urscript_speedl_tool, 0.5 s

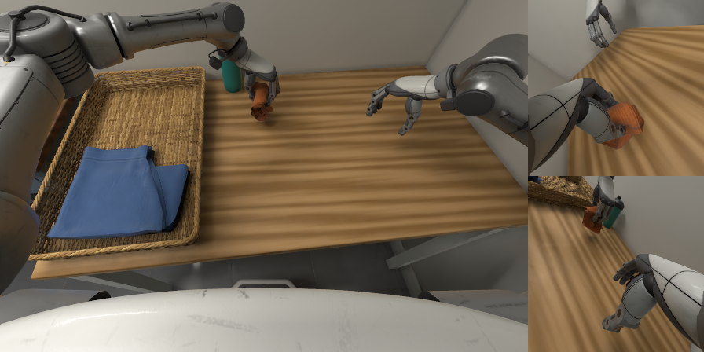R 325 436 442, 0 100 0, -58 0 81, 77, tips 11 4 134, 25 97 136, 6 98 135, -11 98 131. L -7 476 570, 1 100 0, -100 1 5, 18, tips 15 -31 135, 25 -66 136, 7 -65 135, -11 -61 131. Base. Head 0 58. Camera 1360, 0 85 53, 100 0 0

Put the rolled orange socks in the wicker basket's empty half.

speedl(in_tool([0.000, 0.000, 0.000, 0.00, 0.00, 0.00]), a=5) # right
rq_move(65) # right
set_thumb([0.000, 0.000, 0.000]) # right
set_index([0.000, 0.000, 0.000]) # right
set_middle([0.000, 0.000, 0.000]) # right
set_ring([0.000, 0.000, 0.000]) # right
speedl(in_tool([-0.001, 0.015, -0.026, -0.13, -0.01, -0.01]), a=5) # left
rq_move(247) # left
set_thumb([0.000, 0.000, 0.000]) # left
set_index([0.000, 0.000, 0.000]) # left
set_middle([0.000, 0.000, 0.000]) # left
set_ring([0.000, 0.000, 0.000]) # left
set_base([0.000, 0.000, 0.000])
set_head([0.00, 0.00])
